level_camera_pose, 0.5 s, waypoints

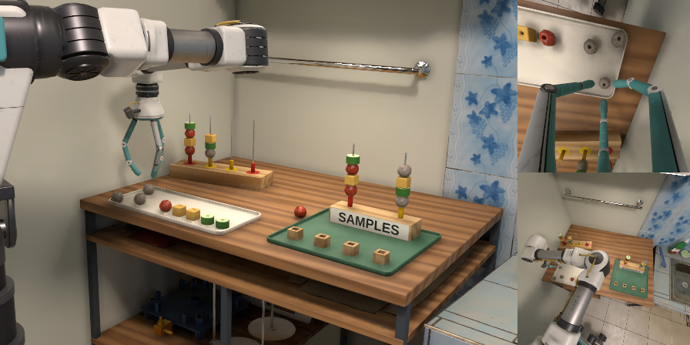R -284 432 1612, 0 100 0, -57 0 82, 42, tips 0 -27 199, 23 13 199, -24 14 199. Base. Camera 501, 1 26 97, 100 -2 0
R429608653500600500443500582042t500500500i500500500m500500500 B500500500

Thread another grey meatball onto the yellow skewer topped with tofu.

R429620654500600500436500576042t500501500
